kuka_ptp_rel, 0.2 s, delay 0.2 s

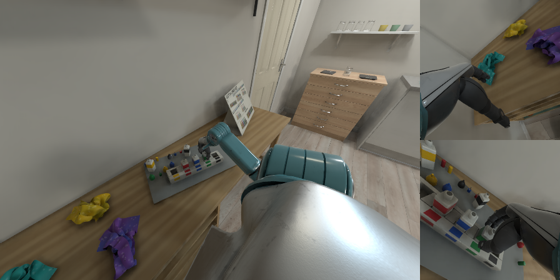R joints -1 32 29 113 24 -82 18, 400 -524 860, -1 -1 -100, 85 -52 0, 38, tips 15 20 125, 24 73 126, 7 73 125. L joints 12 9 -17 144 0 -114 19, 374 179 914, -6 0 -100, -100 0 6, 96, tips 15 12 123, 21 -106 124, 4 -106 125. Torso joints 301. Base. Head -60 38. Camera 114 -75 1370, 39 -68 -61, -87 -50 0

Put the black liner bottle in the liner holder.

R: PTP_REL {A1 4.41, A2 2.14, A3 -0.94, A4 1.62, A5 -1.23, A6 -6.70, A7 4.02}
R: GRIP(39.4)
L: PTP_REL {A1 0.01, A2 0.00, A3 0.02, A4 -0.05, A5 0.02, A6 0.02, A7 -0.01}
